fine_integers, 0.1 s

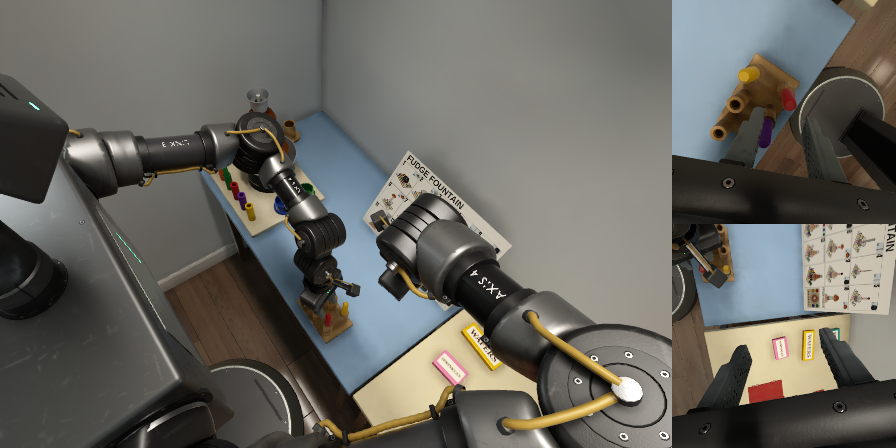R 505 -169 1226, 33 13 -94, 93 11 34, 68. L 420 -38 929, 4 -16 -99, -96 -29 0, 38. Base. Camera 182 -312 1867, 37 41 -83, 78 -63 4
50504,-16890,122618,19368,22116,4805,6773,41953,-3786,92889,24349,-18112,1941,3794,0,0,0

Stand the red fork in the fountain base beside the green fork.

50506,-16817,122625,19364,22118,4804,6773,41877,-4862,92172,23967,-18486,2012,3794,-1,0,-2
